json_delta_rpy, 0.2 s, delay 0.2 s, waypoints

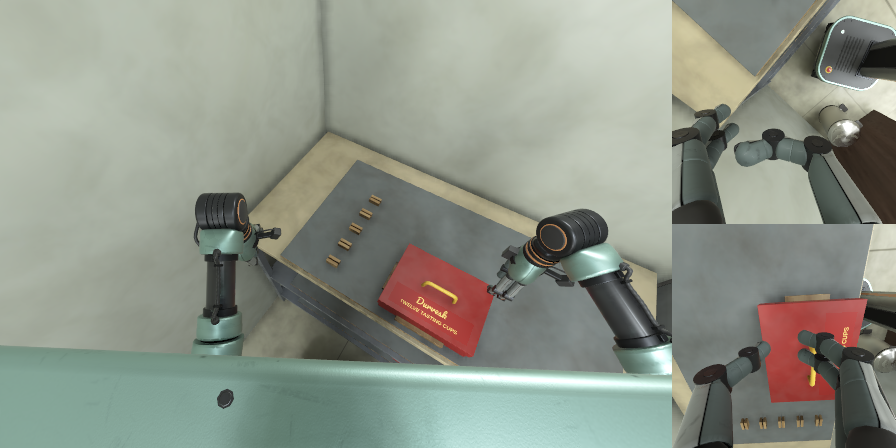R 362 -383 1042, -1 0 -100, -86 50 1, 30, tips 0 -24 145, 12 23 146, -12 23 147. L 403 214 1038, 7 0 -100, -98 -18 -7, 19, tips 0 -26 100, 12 -66 146, -12 -59 147. Base. Camera 121 1 1678, 52 2 -85, 4 -100 0

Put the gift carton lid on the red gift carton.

{"done": true}
